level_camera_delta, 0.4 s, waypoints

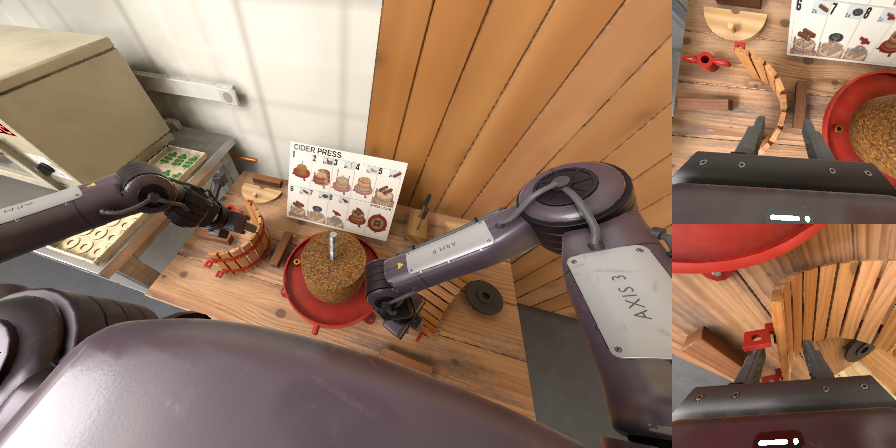R 211 673 144, 42 91 2, 62 -30 72, 50. L -266 530 369, 12 91 41, 96 0 -28, 50. Base. Camera 1472, 0 81 58, 100 0 0

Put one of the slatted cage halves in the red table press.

R500500500501500500460 L500500500 B500500500
